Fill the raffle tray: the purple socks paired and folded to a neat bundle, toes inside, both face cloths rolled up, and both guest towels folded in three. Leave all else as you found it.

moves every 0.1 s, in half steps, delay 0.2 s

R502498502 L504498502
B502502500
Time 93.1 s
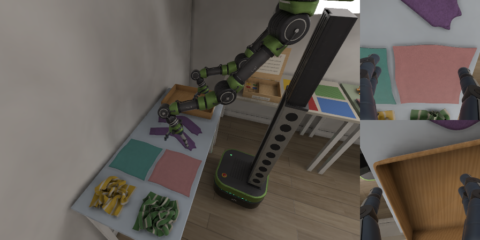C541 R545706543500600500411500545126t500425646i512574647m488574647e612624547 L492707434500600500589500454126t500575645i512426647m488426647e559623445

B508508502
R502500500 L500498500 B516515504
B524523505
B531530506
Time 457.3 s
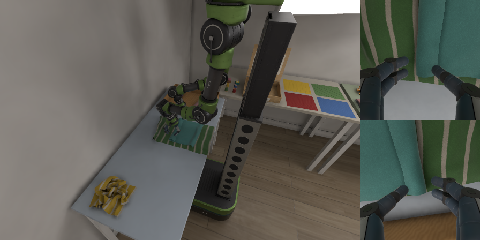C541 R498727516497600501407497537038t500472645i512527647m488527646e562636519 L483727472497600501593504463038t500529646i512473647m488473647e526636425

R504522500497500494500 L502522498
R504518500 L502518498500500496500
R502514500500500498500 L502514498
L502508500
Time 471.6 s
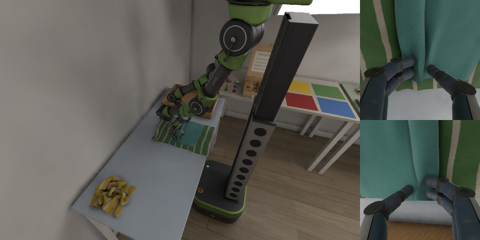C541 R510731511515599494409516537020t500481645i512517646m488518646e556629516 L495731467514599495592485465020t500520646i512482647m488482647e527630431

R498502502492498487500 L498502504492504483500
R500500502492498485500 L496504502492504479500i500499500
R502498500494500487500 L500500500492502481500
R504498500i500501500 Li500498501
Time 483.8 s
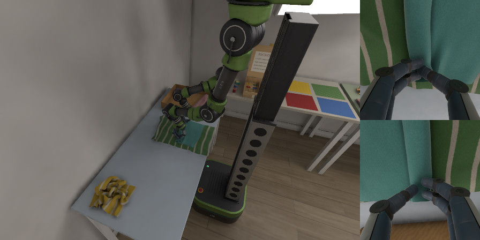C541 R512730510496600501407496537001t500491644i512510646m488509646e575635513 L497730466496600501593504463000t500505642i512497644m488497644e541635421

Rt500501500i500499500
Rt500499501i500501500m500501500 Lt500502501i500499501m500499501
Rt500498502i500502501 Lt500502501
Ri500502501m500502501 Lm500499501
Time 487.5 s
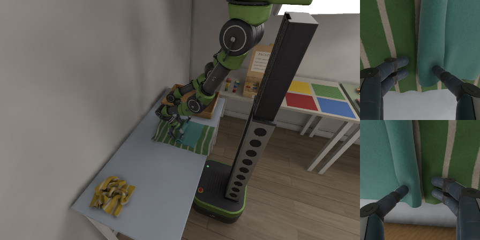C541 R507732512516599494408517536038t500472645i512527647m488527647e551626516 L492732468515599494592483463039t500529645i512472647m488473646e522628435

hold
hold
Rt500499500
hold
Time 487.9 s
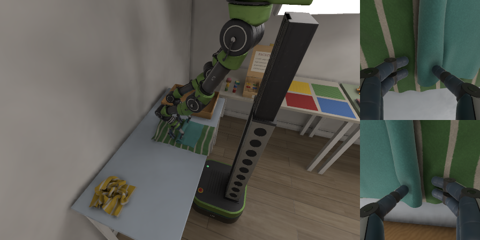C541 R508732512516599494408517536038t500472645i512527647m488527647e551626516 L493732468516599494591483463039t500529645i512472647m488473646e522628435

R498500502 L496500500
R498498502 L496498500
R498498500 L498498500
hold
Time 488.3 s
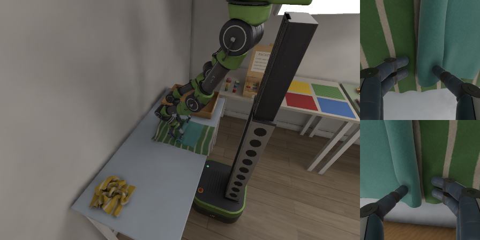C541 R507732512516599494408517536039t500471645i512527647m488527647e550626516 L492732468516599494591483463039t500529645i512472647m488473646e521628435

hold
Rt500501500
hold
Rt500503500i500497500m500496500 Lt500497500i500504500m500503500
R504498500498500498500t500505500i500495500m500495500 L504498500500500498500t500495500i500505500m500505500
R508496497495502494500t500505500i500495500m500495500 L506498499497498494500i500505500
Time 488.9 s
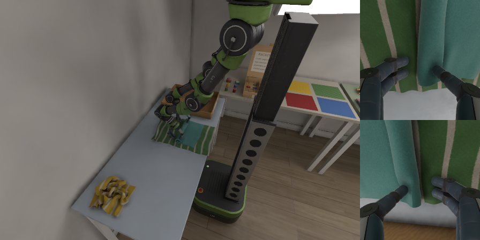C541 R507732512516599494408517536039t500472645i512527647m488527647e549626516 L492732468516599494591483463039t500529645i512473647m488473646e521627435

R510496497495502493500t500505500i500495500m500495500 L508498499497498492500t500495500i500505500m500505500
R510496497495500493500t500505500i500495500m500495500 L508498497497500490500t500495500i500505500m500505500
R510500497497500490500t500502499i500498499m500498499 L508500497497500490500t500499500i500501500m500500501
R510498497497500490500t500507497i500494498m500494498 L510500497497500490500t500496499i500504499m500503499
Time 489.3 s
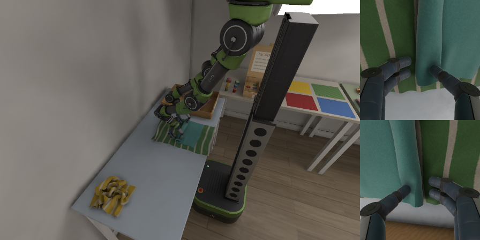C541 R508732512519598492409521536027t500477645i512522647m488521647e546624517 L493732468519598493591480464027t500523645i512479647m488478646e518626437

R508498497t500502500i500499500m500498500 L508498497t500498500i500501500m500502500
R508498497t500506499i500495499m500495499 Lt500496499i500504499m500504499
R510498497503500508500t500510497i500492498m500492498 L508498497501500506500t500492497i500507498m500507498
R513496494506500515500t500511496i500491497m500491497 L511496495506500515500t500489496i500509497m500509497
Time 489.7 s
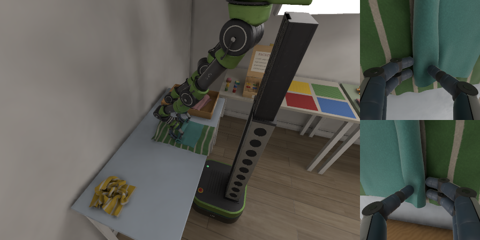C541 R509732511524597490410526536019t500482644i512518646m488517646e540620518 L494732468524597491590475464021t500520645i512482646m488481646e514623440

R521492494508500521500t500506498i500495499m500495499 L515494494508500521500t500494499i500505499m500505499
R521488494506500517500t500500501i500500501m500500501 L519490492508500519500t500499500i500501500m500501500
R521488494t500498502i500502502m500501501 L517488492t500502501i500499501
R519488492t500497502 L517488492t500502501i500499501m500501500
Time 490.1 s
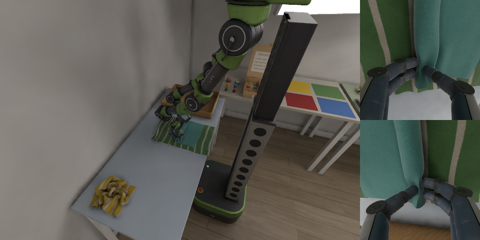C541 R511732511516599493409517537006t500489642i512511644m488512645e558630515 L495732467516599494592483464008t500512643i512488645m488485645e527630431

R519488492 L515488494t500502501i500498501
R521488492m500501501 L519490492t500502502m500500501
R525488491 L523488491t500502501
R529488489500500502500t500499500i500501500 L527488489500500502500
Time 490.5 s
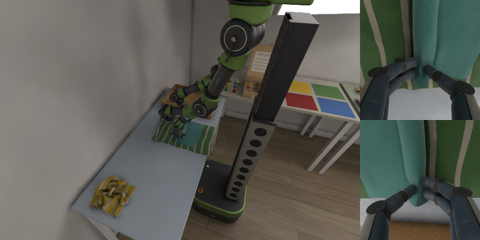C541 R514730510513599494408514537010t500486644i512514646m488513646e565632515 L498730466512599495592487464011t500515644i512487646m488485646e532633427

R529490489502502504500t500499501 L527488491502498504500
R527490489503502506500 L525490491503498506500
R525492491503502506500 L523492491503498506500
R517496494 L515496492i500499501
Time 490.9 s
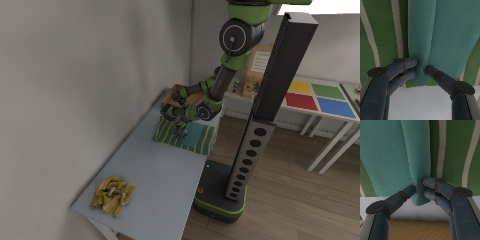C541 R518728508512599495408513537012t500485645i512514646m488514646e572634514 L502728465511599496593488464014t500517645i512486646m488485647e538634423

R510498497 L509498495
hold
hold
hold
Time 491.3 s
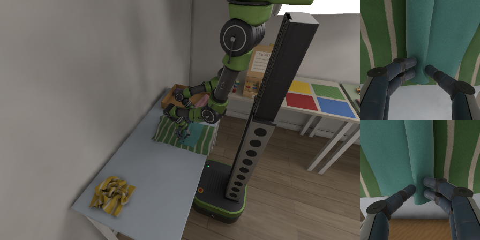C541 R521727507510599496408511538013t500485645i512514646m488514646e576635513 L504727464509600497593490464014t500517645i512485647m488485647e541635421

hold
R504498498 L504500500
L506500497
R504498498
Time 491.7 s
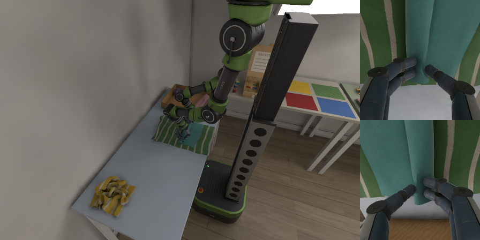C541 R521727507510599496408511538013t500485645i512514646m488514646e576635513 L504727464509600497593490464014t500517645i512485647m488485647e541635420

hold
hold
R506504497503498508500 L504502500503502508500
R510508497506498515500t500499500i500501500m500501500 L508506497504502514500t500501501i500499500m500499500
R513510494506498517500t500496500i500504500m500504500 L512508497504502516500t500504501i500496500m500496500
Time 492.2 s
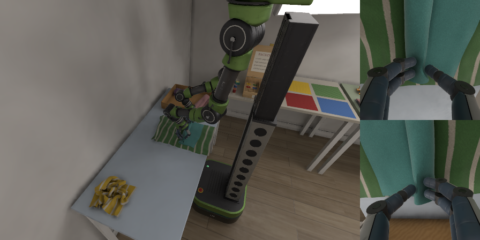C541 R521727507509599496408510538013t500485645i512514646m488514646e577635513 L504727463509600497593491464014t500517645i512485647m488485647e542635420

R513508494506500513500t500493500i500506500m500507500 L513508494504500514500t500505500i500494500m500494500
R513506494503500510500i500506500m500507500 L513506494503500510500t500505500i500494500
R512504497502500504500 L513504494502500504500
R510500497497500492500m500502500 L510498497499500492500
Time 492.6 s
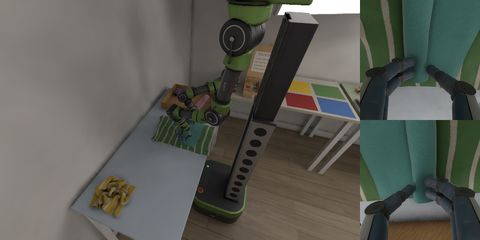C541 R523729506501600499407501537022t500480645i512519646m488518646e584636513 L506729463501600499593499464022t500521645i512481647m488481647e546636416

R506494497494500485500 L506494499494500485500m500499500
R502494498494500485500 L502494500494500485500
hold
hold
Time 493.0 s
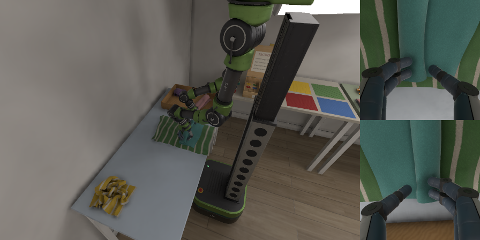C541 R524729505505600498407506537027t500478645i512521646m488521647e581636513 L507729462505600498593495464027t500523646i512478647m488479647e544636418

R506498499
hold
hold
hold
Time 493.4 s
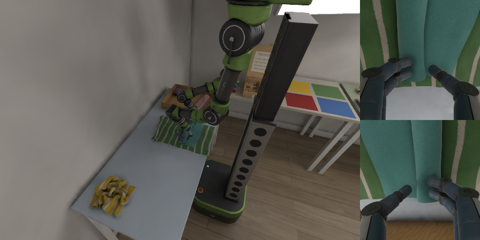C541 R524729505508600497408509537027t500478645i512522646m488521647e581636513 L507728462508600497593492464027t500523646i512478647m488478647e544636418

R500500500
R496500500 L498500500 B499500500
R492500503 L494500503 B496500500
R489500505 L489500505 B493500499
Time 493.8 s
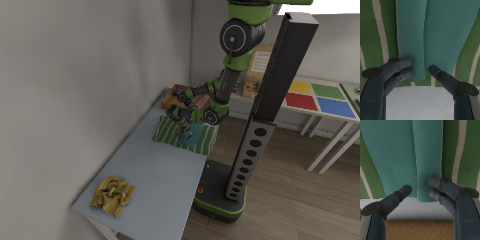C541 R524729505508600497408509537027t500478645i512522646m488521647e581636513 L507729462508600497593492464027t500523646i512478647m488478647e544636418

R485498506 L485498506 B490501499
R477498509 L479498508 B488501499
R471498509 L473498509 B487500499
R469498512500498500500 L469500512 B486500499
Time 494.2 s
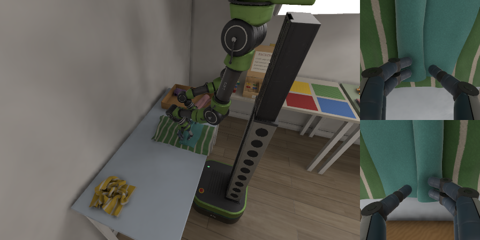C541 R525729505508600497408509537027t500478645i512522646m488521647e581635511 L508729462508600497593492463027t500523646i512478647m488478647e545635419

R467498514 L469500514 B486501499
R471498513 L471498513 B487501499
R473498509 L475498509 B489500499
R479500508 L479498506 B491500500
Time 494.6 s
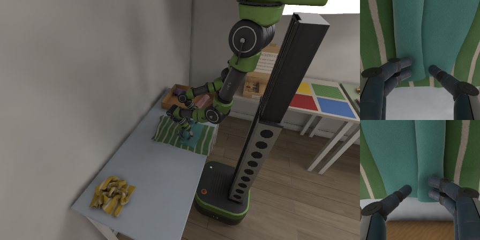C541 R525729505508600496407509537027t500478645i512522646m488521647e580634510 L508729462508600497593492463027t500523646i512478647m488478647e545634420

R485500506 L485500506 B494500500
R493500505
L496500502
hold
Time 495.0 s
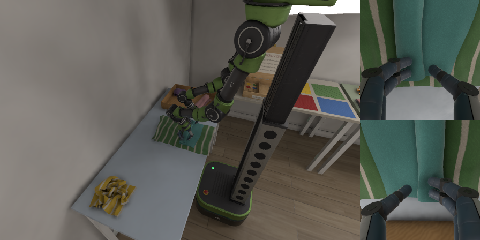C541 R525729505508600497407509537027t500478645i512522646m488521647e579633509 L508729462508600497593492463027t500523646i512478647m488478647e545633422

L500498500
R502498498
hold
hold
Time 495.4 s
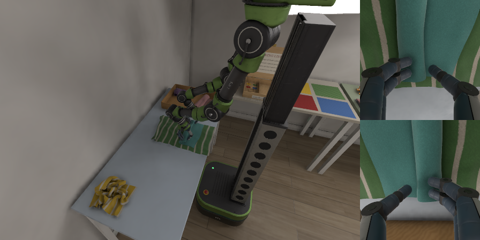C541 R524729506508600496407509537027t500478645i512521646m488521647e579633509 L507729463508600497592492463027t500523646i512478647m488478647e545633422

hold
hold
R500498500500500498500 L500498500500500498500
R500496500497500490500 L500496500497500490500
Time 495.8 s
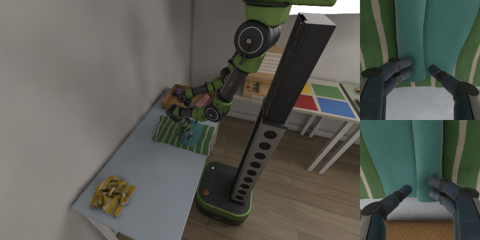C541 R524729505508600497407509537027t500478645i512521646m488521647e579633509 L508729462508600497593492463027t500523646i512478647m488478647e545633422

R498494500494500483500 L498494498492500481500
R498492500491500477500 L496492500489500473500
R498492500491500475500 L496492500487498471500
R498494500492500481500 L498492500489498477500
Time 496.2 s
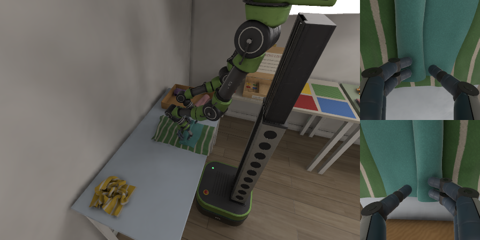C541 R524728505514599494408515537027t500478645i512521646m488521647e572630510 L507728462514599494592484463027t500523646i512478647m488478647e539631426

hold
R504496500
hold
hold
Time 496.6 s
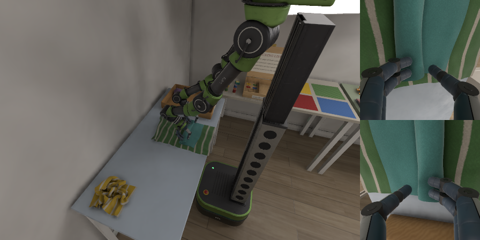C541 R523728506524597490410526536027t500477645i512521646m488521647e564627511 L507727462526596489589471465027t500523646i512478647m488478647e531626432

hold
hold
hold
R498500500 L500498500
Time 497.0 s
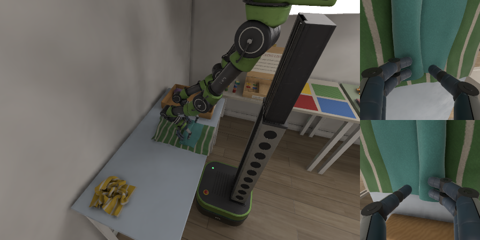C541 R524727505524597490410526536027t500477645i512521646m488521647e564627511 L507727462526596489589471465027t500523646i512478647m488478647e531626432

R500498500 L500498500
hold
hold
hold
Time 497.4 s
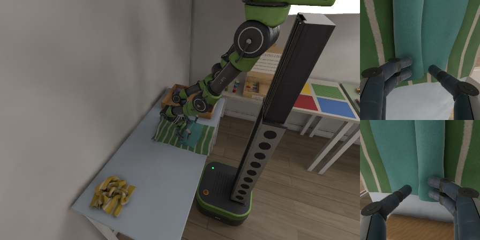C541 R524727506524597490410526536027t500478645i512521646m488521647e564627511 L507727462526596489589471465027t500523646i512478647m488478647e530626432

R500500500t500504500i500497500m500496500 L502500500502502504500t500496500i500504500m500504500
R498500500t500505500i500496500m500495500 L500500500503502506500t500495500i500505500m500505500
R496500502t500505500m500495500 L500502500t500495500i500505500m500505500
R496500502t500505500i500496500m500495500 L498500500502500502500t500495500i500505500m500505500
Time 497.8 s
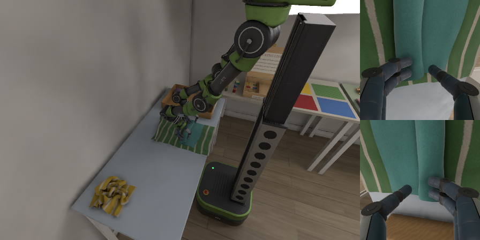C541 R523727506524597490410526536024t500479645i512520646m488520647e564627511 L507727463525596489589472465023t500521646i512480647m488480647e532627431

R496500502t500505500i500496500m500495500 L496500500t500495500i500505500m500505500
R496500500t500505500i500496500m500495500 L496500502t500495500i500505500m500505500
R496500500t500504500i500496500m500495500 L496500502t500499500i500501500m500501500
R496500500i500496501m500497500 L496500502t500495498i500504499m500504499
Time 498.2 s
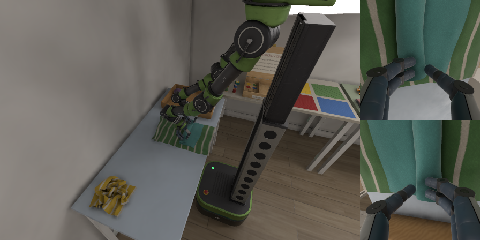C541 R522728506524597490410526536012t500486646i512516646m488514647e561626512 L506728463524597490590474464011t500515646i512486647m488486647e531627432

Ri500496501 Lt500498500i500503500m500503500
R500500500502500504500t500504499i500498499m500497499 L500500500500500504500t500495498i500505498m500504498
R504504500506500513500t500501500i500498500m500499500 L502504498506500513500t500490496i500508497m500508497
R508506497511500527500t500499500i500499500 L508508497511500527500t500501501i500500501m500500501
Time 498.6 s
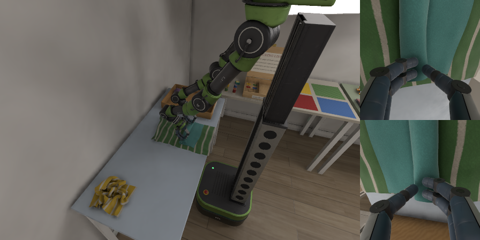C541 R521728506524597490410526536005t500489645i512511647m488510647e560625512 L505728463524597490590474464004t500511645i512490646m488490646e530626432

R512508497514500537500m500501500 L509508495514500537500
R513508494514500539500t500499500m500501500 L513508494514500539500m500497502
R510504497511500529500 L510504497511500529500i500498500
Lm500499500
